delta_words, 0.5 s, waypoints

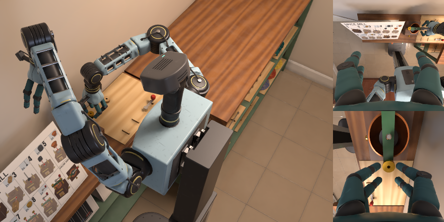R -178 1406 1187, 0 100 0, -86 0 51, 31, tips 19 -24 131, 19 24 131, -19 22 131, -19 -23 131. L -274 989 891, 0 100 0, 51 0 86, 112, tips 19 66 131, 19 -66 131, -19 -66 131, -19 66 131. Base. Camera 1572, 7 76 65, 100 -9 0

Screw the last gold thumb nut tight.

R left 21 near 2 ccw 70t500500500i500500500m500501500r500500500 L right 0 tipaway 0 B500500500
